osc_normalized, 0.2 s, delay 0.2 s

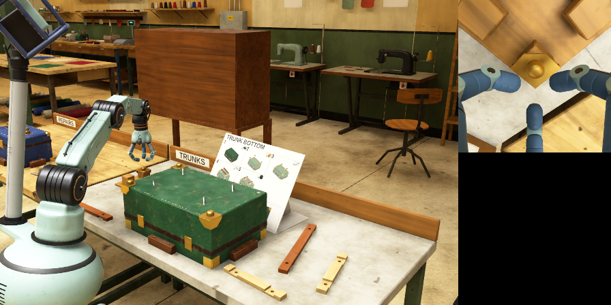R 553 353 94, -1 -1 -100, -26 97 -1, 33, tips 0 -24 133, 21 12 133, -21 12 132. Base. Camera -691 -1265 774, 72 63 -31, 66 -75 -1

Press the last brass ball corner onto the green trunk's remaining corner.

[-0.003, 0.001, -0.088, 0.000, 0.000, 0.000, 0.53, 0.000, 0.000, 0.000, 0.000, 0.000, 0.000, 0.000, 0.000, 0.000, 0.000, 0.000, 0.000]
